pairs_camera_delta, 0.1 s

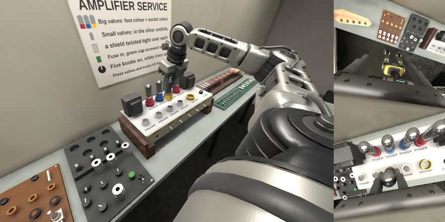R 9 -107 555, -18 65 74, 74 -41 54, 32. L -351 -77 -32, 0 79 62, 67 -46 59, 110. Base. Head -48 38. Camera 497, 0 -79 -61

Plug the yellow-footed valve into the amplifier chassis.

R: position x=+43 y=-22 z=+25 rotation rx=+0.2 ry=+0.1 rz=+0.1 grip=-30 | base forward=+0 left=+0 turn_left=+0.0
